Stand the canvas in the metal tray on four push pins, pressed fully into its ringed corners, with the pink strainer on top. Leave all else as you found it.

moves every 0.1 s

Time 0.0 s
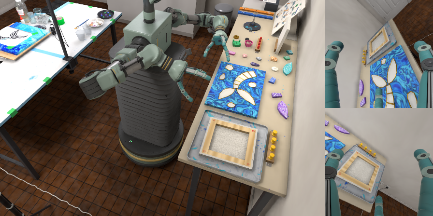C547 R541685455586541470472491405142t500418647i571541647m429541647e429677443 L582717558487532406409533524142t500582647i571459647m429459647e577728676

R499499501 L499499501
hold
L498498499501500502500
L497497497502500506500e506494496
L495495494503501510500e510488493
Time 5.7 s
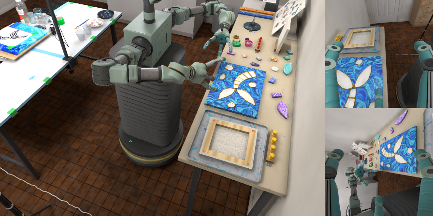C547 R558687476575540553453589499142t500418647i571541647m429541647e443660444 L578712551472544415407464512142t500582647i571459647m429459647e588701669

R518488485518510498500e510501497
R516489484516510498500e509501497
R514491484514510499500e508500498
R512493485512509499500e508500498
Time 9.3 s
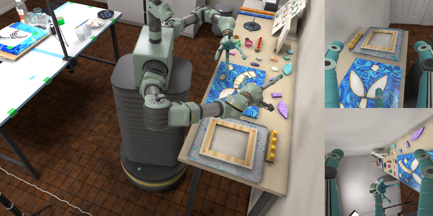C547 R605681445569522568451584523142t500418647i571541647m429541647e495660389 L591712530497544410408464486142t500582647i571459647m429459647e567701646

hold
hold
hold
hold
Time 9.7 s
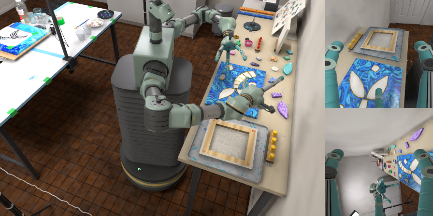C547 R605682443569522569451584523142t500418647i571541647m429541647e495660388 L591712528497544410408464486142t500582647i571459647m429459647e567701645

hold
hold
hold
hold
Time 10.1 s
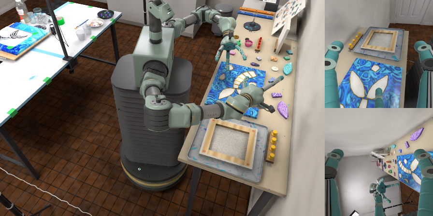C547 R605682444569522569451584523142t500418647i571541647m429541647e495660388 L591712529497544410408464486142t500582647i571459647m429459647e567701645

Re502506498
Re502512495
Re503516494
Re503516494
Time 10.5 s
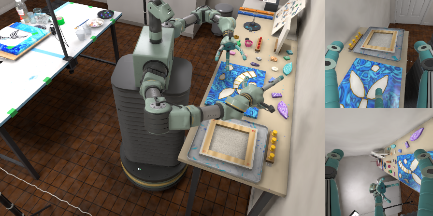C547 R605681444569522569451584523142t500418647i571541647m429541647e495663387 L591712529497544410408464486142t500582647i571459647m429459647e567701645

Re503518494
R496499494502501502500t500508500i493496500m507496500 L499501498502499502500t500492500i493504500m507504500
R492499482506504504500t500512500i490494500m510494500 L499504494505498506500t500488500i489506500m511506500
R487502465513507509500t500511500i490494500m510494500e481522492 L499508487510495511500t500489500i490506500m510506500
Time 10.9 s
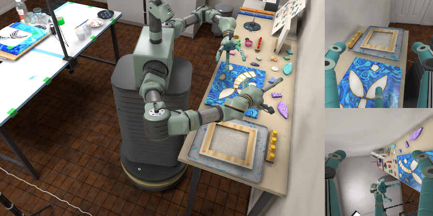C547 R605682443570522568450583524139t500422647i567539647m433539647e494669385 L591712528497545411408463485139t500578647i567461647m433461647e568701644

R481507450520509515500t500509499i491495499m509495499 L499512481516492516500t500491500i491505500m509505500
R478516442526510520500t500506500i491495500m509495500 L500515477520488519500t500494500i490506500m510506500
R477524444528510523500t500505500i490495500m510495500 L502517477522484519500t500495500i490506500m510506500
R480533453529509525500t500505500i490494500m510494500 L505516480523481516500t500495500i491505500m509506500
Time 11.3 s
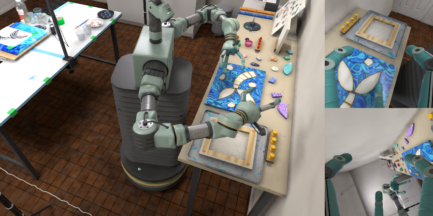C547 R598686423574518565439560552110t500435647i554531647m446531647e484681382 L591718521495562422421450464109t500565647i553469647m447469647e577693634

R485540464530507527500t500507500i490494500m510494500 L507514483523478513500t500493500i490505500m510506500
R489544476529505527500t500508500i490494500m510494500 L510511487522476510500t500492500i490506500m510506500
R494544487526503527500t500508500i490494500m510494500e507547498 L511509490519475507500t500492500i490506500m510505500
R498543495523501527500t500508500i490494500m510494500e512551500 L512506493517475504500t500492500i496503500m504502500
